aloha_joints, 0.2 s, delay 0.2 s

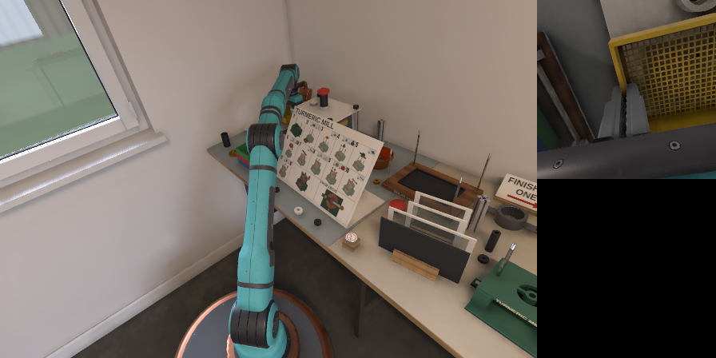R joints -46 43 47 0 90 42, 742 716 60, -1 0 -100, -8 100 0, 3. Base. Camera -16 -495 754, 33 73 -60, 85 -51 -15
[-0.811, 0.746, 0.825, 0.001, 1.570, 0.726, 0.03, 0.000, 0.000, 0.000]

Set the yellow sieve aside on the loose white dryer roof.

[-0.811, 0.744, 0.860, 0.003, 1.537, 0.727, 0.03, 0.000, 0.000, 0.000]
